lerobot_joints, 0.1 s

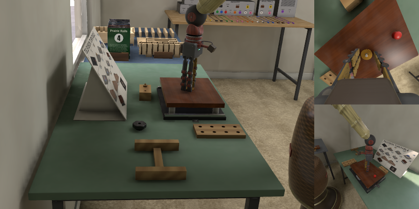R joints 14 22 27 88 0 43 -1, 613 -144 88, 1 0 -100, -22 -98 0, 48. Torso joints 184. Base. Camera 381 1252 577, 23 -89 -38, -96 -27 4
{"j1.pos": 14.0, "j2.pos": 21.9, "j3.pos": 26.6, "j4.pos": 88.1, "j5.pos": 0.0, "j6.pos": 42.6, "j7.pos": -1.2, "grip.pos": 36, "t1.pos": 183.8, "forward.pos": 0.0, "left.pos": 0.0, "turn_left.pos": 0.0}

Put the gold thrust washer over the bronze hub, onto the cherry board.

{"j1.pos": 13.8, "j2.pos": 21.2, "j3.pos": 26.1, "j4.pos": 88.3, "j5.pos": -0.1, "j6.pos": 43.6, "j7.pos": -1.0, "grip.pos": 36, "t1.pos": 183.8, "forward.pos": -0.1, "left.pos": 0.0, "turn_left.pos": 0.0}
